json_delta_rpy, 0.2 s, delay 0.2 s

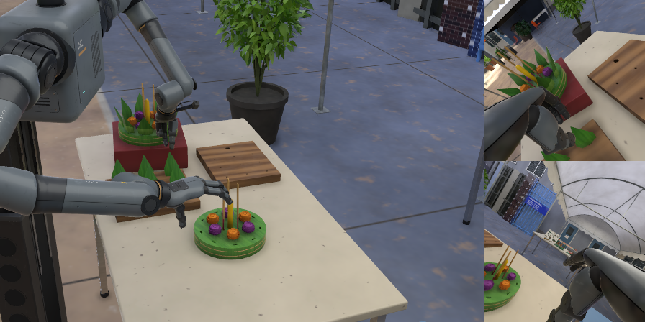R 417 -160 272, 37 35 -86, 76 42 50, 96, tips 17 -13 122, 29 106 123, 6 107 125, -18 107 121. L 244 442 143, 5 -14 -99, 34 -93 15, 26, tips 17 -25 124, 25 -68 125, 6 -68 125, -13 -40 67. Base. Camera 547 -1357 1038, -3 88 -47, 100 5 3

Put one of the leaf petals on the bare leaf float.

{"left": {"position": {"x": 0.9, "y": -4.4, "z": -27.9}, "rotation": {"roll": 0.0, "pitch": 0.0, "yaw": 0.5}}}
